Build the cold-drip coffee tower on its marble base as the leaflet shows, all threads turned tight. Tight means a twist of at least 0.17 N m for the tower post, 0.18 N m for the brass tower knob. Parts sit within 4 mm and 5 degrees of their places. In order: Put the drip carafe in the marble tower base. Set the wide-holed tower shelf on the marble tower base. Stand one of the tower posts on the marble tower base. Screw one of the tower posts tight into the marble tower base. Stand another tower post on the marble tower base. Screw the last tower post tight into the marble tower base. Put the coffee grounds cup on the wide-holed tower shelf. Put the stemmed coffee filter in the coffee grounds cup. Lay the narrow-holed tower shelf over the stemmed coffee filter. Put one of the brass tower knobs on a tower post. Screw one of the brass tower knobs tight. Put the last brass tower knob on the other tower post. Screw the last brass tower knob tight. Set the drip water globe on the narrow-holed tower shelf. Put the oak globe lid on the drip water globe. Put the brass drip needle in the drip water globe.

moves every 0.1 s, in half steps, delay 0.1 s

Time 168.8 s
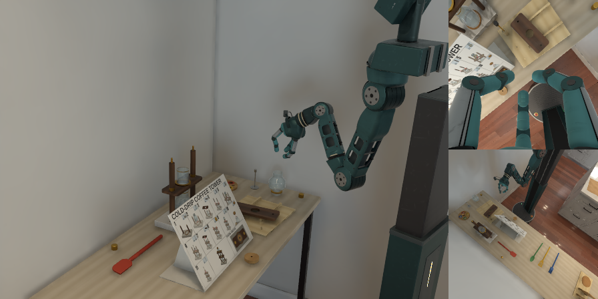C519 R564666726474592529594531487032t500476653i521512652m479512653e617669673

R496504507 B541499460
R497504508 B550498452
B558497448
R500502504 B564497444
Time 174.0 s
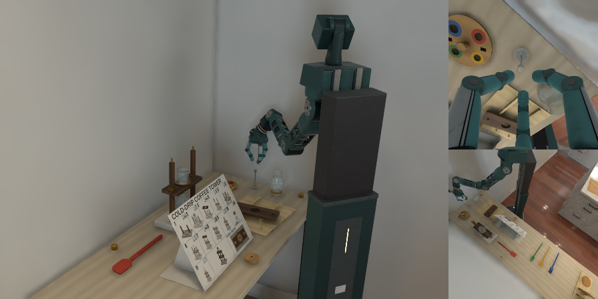C519 R549725846500600500594500466032t500476653i521512652m479512653e582677777

hold
hold
hold
R498516498
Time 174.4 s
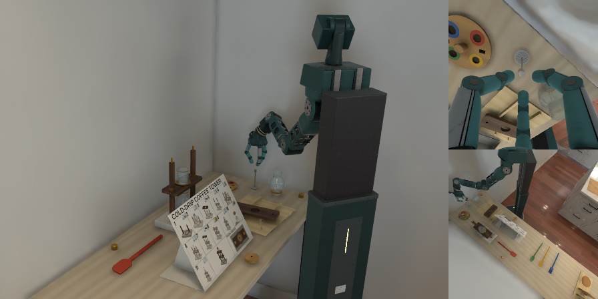C519 R549726846500600500594500466032t500476653i521512652m479512653e582677777

R497532493t500503500i498499500m503498500
R495540491500498498500t500504500i496498500m504498500
R497538495t500502500i499499500m501499500
R498530500t500504498i496497498m505497498
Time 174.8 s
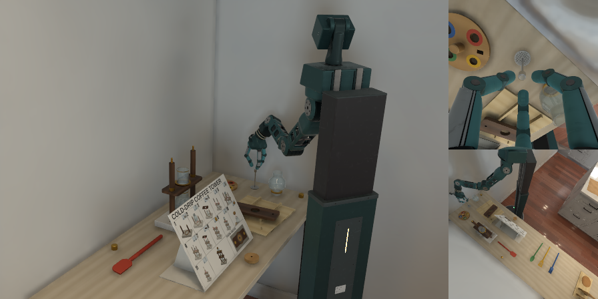C519 R549732845500600500594500467026t500479653i519511652m482511653e581678775

R500522500t500501500i499499500m501499500
R500512500t500503499i498499499m503498499
Rt500505498i495497498m506497497
Rt500499501i500500501m499500501
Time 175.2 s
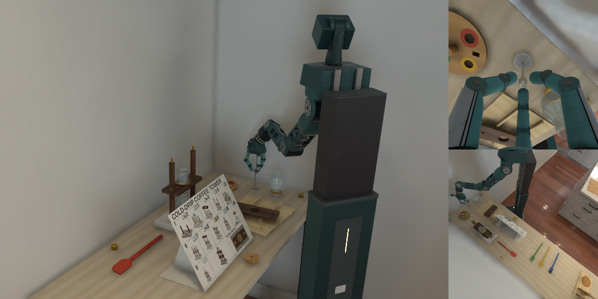C519 R548736845501600500594500467021t500481652i517510651m484509652e581678775

Rt500500501m500500501
Rt500502502i499500502m501500502
Rt500504500i497498500m503498500
Rt500505500i496498500m504498500
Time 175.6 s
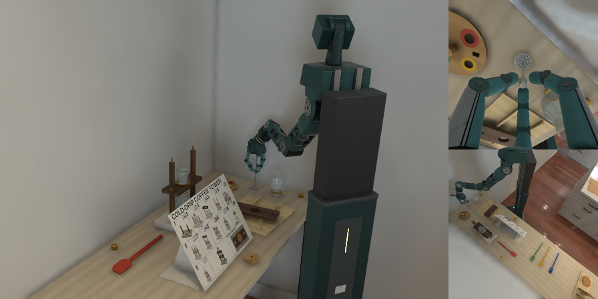C519 R548736845500600500594500467016t500485653i515509652m486508652e581678775

Rt500505500i496497500m504498500
Rt500501500i496498500m500500501
Ri496497500m499500500
Rt500504498i496498498m505497497
Rt500509496i493496495m510494494
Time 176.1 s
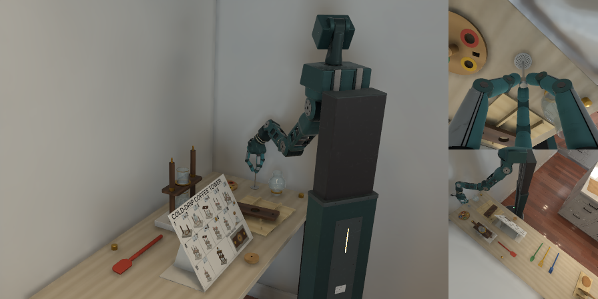C519 R548736845500600500594500467012t500486653i511507653m487508653e581678775

Rm510494495
Rt500507497
Rm508495496
Rm508495496
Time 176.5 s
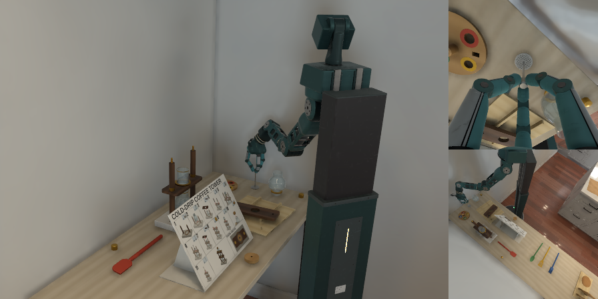C519 R548736845501600500594500467010t500487653i511507652m488507652e582678775

Rm508495496
hold
hold
R500492500e500494498
R500480500e500482498
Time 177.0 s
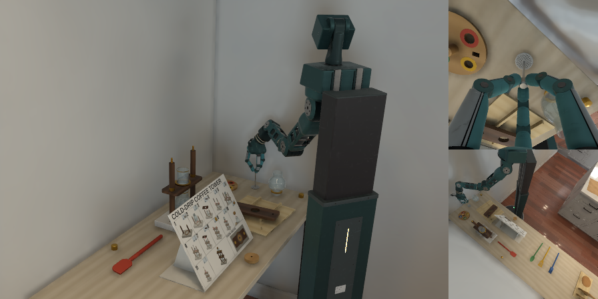C519 R548736845500600500594500467010t500487653i511506652m488507652e581678775

R500466500e500468498
R500454500e500460498
R500446500e500458500
R500450500e500460500
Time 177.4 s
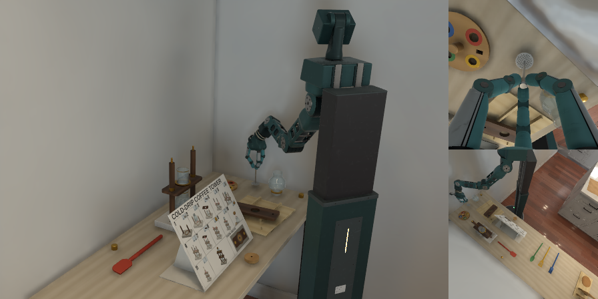C519 R548728845500600500594500467010t500487653i511506652m488507652e581671775

R500460500i494497497m508494495e500460500
R500462500m508494495e500460498
R500462500m508494495e500460498
R500460500m508494496e500460498
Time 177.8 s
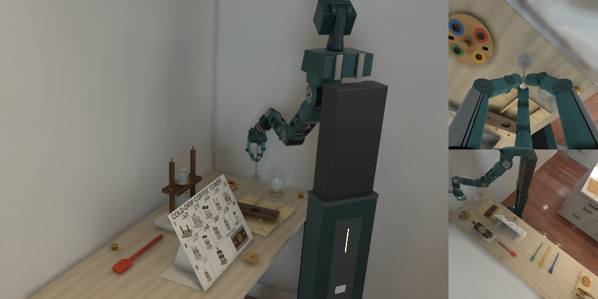C519 R548719845500600500594500467010t500487653i511507652m488507652e582662775

R500460498m508494496e500460498
R500460500m508494496e500458498
R500458500m508494495e500458500
R500460500m508494495e500458500
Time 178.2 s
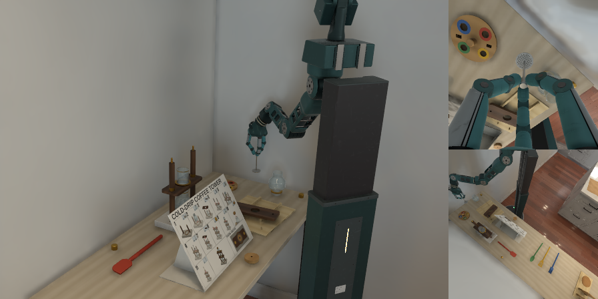C519 R548711845501600500594500467010t500487653i511507652m488507653e582654775

R500460500m508494495e500458500
R500462500m508494496e500458500
R500466500m508494496e500458500
R500478500m508493496e500468498
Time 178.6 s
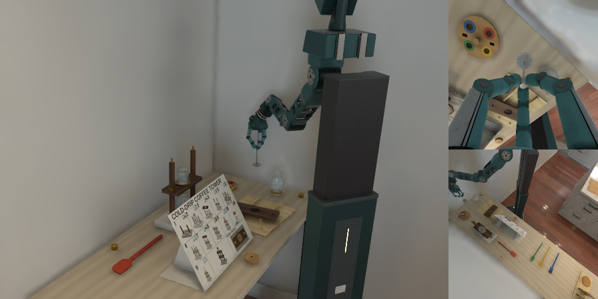C519 R548703845501600500594500467010t500487653i511507652m488507652e582645775

Rm508493495
Rm508493495
Rm508493495
Rm508493495
